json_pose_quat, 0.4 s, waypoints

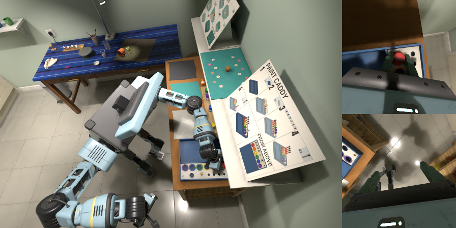R 469 -334 233, 0 0 -100, 0 -100 0, 110. L 703 74 61, 48 12 -87, 19 -98 -3, 30. Base. Camera 672 -261 1127, -35 41 -84, 87 48 -12
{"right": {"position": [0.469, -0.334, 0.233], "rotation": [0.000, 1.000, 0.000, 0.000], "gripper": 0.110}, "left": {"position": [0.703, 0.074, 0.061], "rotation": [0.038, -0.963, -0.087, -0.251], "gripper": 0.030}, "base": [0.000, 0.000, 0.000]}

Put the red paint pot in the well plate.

{"left": {"position": [0.702, 0.074, 0.054], "gripper": 0.024}}
